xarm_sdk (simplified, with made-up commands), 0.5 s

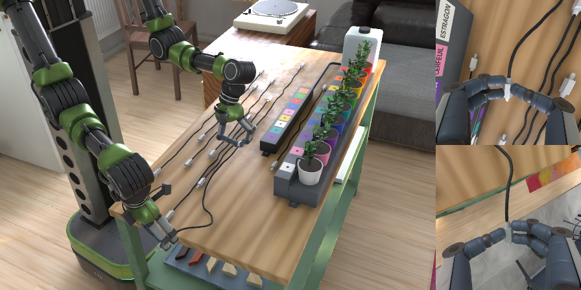R 645 -362 861, 39 8 -92, 91 -20 37, 7, tips 0 -12 130, 12 12 131, -12 12 131. L 586 64 848, 42 -15 -90, -87 -34 -35, 6, tips 0 11 128, 12 -12 131, -12 -12 131. Base. Camera 1143 -781 1627, -48 63 -61, 82 57 -6
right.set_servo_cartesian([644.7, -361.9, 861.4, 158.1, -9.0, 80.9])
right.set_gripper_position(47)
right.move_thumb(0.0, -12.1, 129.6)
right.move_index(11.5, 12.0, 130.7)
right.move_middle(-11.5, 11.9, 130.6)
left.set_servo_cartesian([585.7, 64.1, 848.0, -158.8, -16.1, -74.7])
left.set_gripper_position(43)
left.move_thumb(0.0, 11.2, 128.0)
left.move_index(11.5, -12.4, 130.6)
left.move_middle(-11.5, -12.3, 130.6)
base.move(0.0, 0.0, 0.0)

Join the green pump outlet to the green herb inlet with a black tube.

right.set_servo_cartesian([567.7, -249.4, 914.4, 148.2, -32.9, 66.4])
right.set_gripper_position(0)
right.move_thumb(0.0, -5.0, 125.8)
right.move_index(11.5, 3.3, 124.9)
right.move_middle(-11.5, 4.6, 126.4)
left.set_servo_cartesian([548.4, 80.0, 919.6, -150.8, -34.6, -65.4])
left.set_gripper_position(0)
left.move_thumb(0.0, 5.3, 125.1)
left.move_index(11.5, -4.6, 125.7)
left.move_middle(-11.5, -5.5, 127.3)
